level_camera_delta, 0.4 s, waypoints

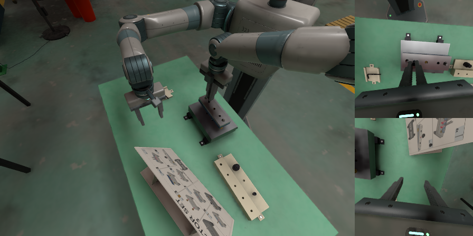R -114 558 354, 0 100 0, -90 0 -45, 72. L 146 574 481, 1 100 0, 63 -1 -78, 10. Base. Camera 741, -1 84 54, 100 1 0

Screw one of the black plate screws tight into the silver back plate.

R502500498500502500500 L500504498500500500490 B500500500
